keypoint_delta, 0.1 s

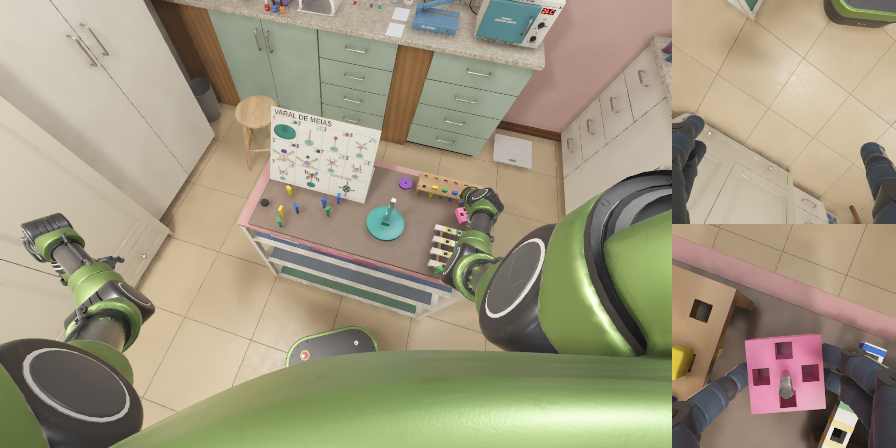R 503 953 508, 25 97 4, 15 0 -99, 52, tips 0 -33 145, 12 36 147, -12 35 146. L -668 832 207, 0 100 0, 22 0 -98, 126, tips 0 75 145, 12 -74 147, -12 -74 147. Base. Camera 1020, 0 90 44, 100 0 0

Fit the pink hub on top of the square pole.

R500484500502499485497499514t500526492i500477495m500477495 L499500500501500499501501499 B500500500
